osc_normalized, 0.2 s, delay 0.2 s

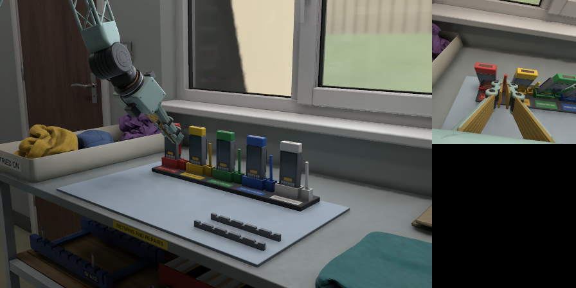R 594 -370 141, 70 -1 -72, -1 -100 1, 6. Base. Camera -414 -1410 439, 74 64 -22, 65 -76 0

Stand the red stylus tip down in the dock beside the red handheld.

[0.013, 0.000, -0.006, 0.000, 0.000, 0.000, 0.99, 0.000, 0.000, 0.000]
